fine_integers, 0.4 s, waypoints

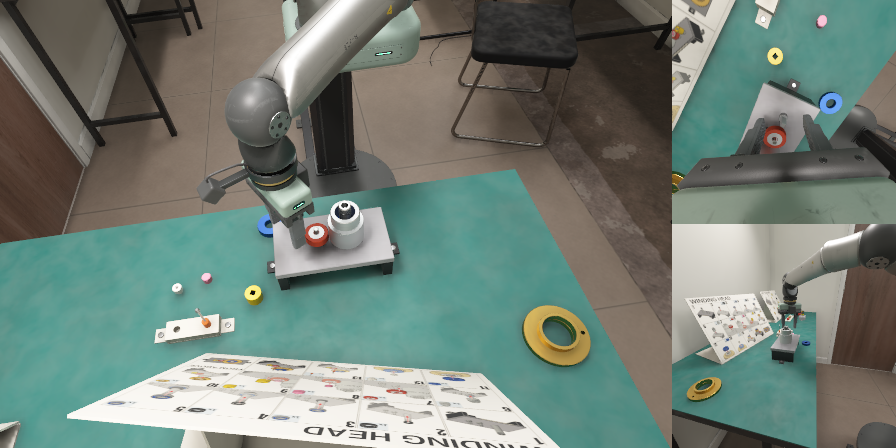R 643 -149 114, 0 -1 -100, -87 -49 0, 54. Base. Camera 1053 -98 643, -61 4 -80, 14 99 -6
64272,-14948,11389,27094,-15784,88,5360,0,0,0

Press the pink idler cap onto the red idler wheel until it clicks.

64083,-29996,6238,25717,-14810,3910,5360,3,13,2
